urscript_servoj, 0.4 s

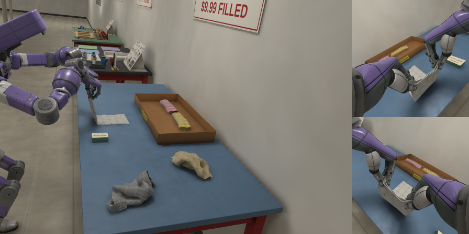R joints 101 34 -50 112 59 -87 52, 543 -37 177, -5 24 -97, 96 28 2, 0, tips 14 36 126, 22 49 125, 3 52 126, -12 47 121. L joints 113 45 -66 113 69 -74 55, 543 67 177, -5 -24 -97, -96 27 -2, 0, tips 18 -38 126, 25 -51 126, 4 -46 125, -12 -46 122. Torso joints 332. Base. Camera 445 -1549 694, 35 86 -37, 94 -32 12
servoj([1.7603, 0.5884, -0.8659, 1.9533, 1.0364, -1.5221, 0.9024]) # right
rq_move(255) # right
set_thumb([0.014, 0.036, 0.126]) # right
set_index([0.022, 0.049, 0.125]) # right
set_middle([0.003, 0.052, 0.126]) # right
set_ring([-0.012, 0.047, 0.121]) # right
servoj([1.9779, 0.7880, -1.1503, 1.9733, 1.2014, -1.2945, 0.9577]) # left
rq_move(255) # left
set_thumb([0.018, -0.038, 0.126]) # left
set_index([0.025, -0.051, 0.126]) # left
set_middle([0.004, -0.046, 0.125]) # left
set_ring([-0.012, -0.046, 0.122]) # left
set_torso([0.332])
set_base([0.000, 0.000, 0.0000])

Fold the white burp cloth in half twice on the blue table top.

servoj([1.7782, 0.5932, -0.8858, 1.9378, 1.0459, -1.5042, 0.9013]) # right
set_thumb([0.016, 0.052, 0.121]) # right
set_index([0.021, 0.043, 0.122]) # right
set_middle([0.004, 0.048, 0.124]) # right
servoj([1.9985, 0.7859, -1.1720, 1.9534, 1.2143, -1.2826, 0.9504]) # left
set_thumb([0.017, -0.060, 0.118]) # left
set_index([0.020, -0.037, 0.121]) # left
set_middle([0.004, -0.042, 0.123]) # left
set_ring([-0.012, -0.047, 0.122]) # left
